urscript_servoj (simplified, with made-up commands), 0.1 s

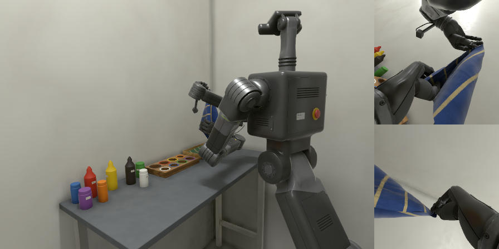R joints 69 -19 -62 73 -50 -116 -19, 514 2 426, 21 -98 -5, 97 20 17, 0, tips 10 50 122, 22 45 124, 0 54 128, -13 47 122, -28 49 110. L joints 36 1 -72 79 -83 -103 160, 507 14 248, 97 -2 23, 8 -90 -42, 0, tips 17 -49 116, 21 -60 123, 4 -65 123, -13 -69 122, -28 -70 109. Torso joints 391. Base. Camera -572 827 448, 84 -53 -16, -54 -84 -3
right: servoj([1.1966, -0.3257, -1.0827, 1.2659, -0.8679, -2.0205, -0.3389])
right: rq_move(255)
right: set_thumb([0.010, 0.050, 0.122])
right: set_index([0.022, 0.045, 0.124])
right: set_middle([0.000, 0.054, 0.128])
right: set_ring([-0.013, 0.047, 0.122])
right: set_little([-0.028, 0.049, 0.110])
left: servoj([0.6241, 0.0103, -1.2572, 1.3769, -1.4447, -1.7939, 2.7925])
left: rq_move(255)
left: set_thumb([0.017, -0.049, 0.116])
left: set_index([0.021, -0.060, 0.123])
left: set_middle([0.004, -0.065, 0.123])
left: set_ring([-0.013, -0.069, 0.122])
left: set_little([-0.028, -0.070, 0.109])
set_torso([0.391])
set_base([0.000, 0.000, 0.0000])

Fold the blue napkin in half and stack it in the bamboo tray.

right: servoj([1.1968, -0.3263, -1.0824, 1.2645, -0.8681, -2.0208, -0.3386])
right: set_thumb([0.020, 0.076, 0.106])
right: set_index([0.018, 0.030, 0.116])
right: set_middle([0.005, 0.039, 0.120])
right: set_little([-0.028, 0.050, 0.110])
left: servoj([0.6205, 0.0152, -1.2588, 1.3862, -1.4478, -1.7966, 2.7892])
left: set_thumb([0.017, -0.052, 0.116])
left: set_index([0.021, -0.053, 0.120])
left: set_middle([0.004, -0.061, 0.122])
left: set_ring([-0.013, -0.062, 0.122])
left: set_little([-0.027, -0.064, 0.109])
set_base([0.000, 0.000, 0.0001])
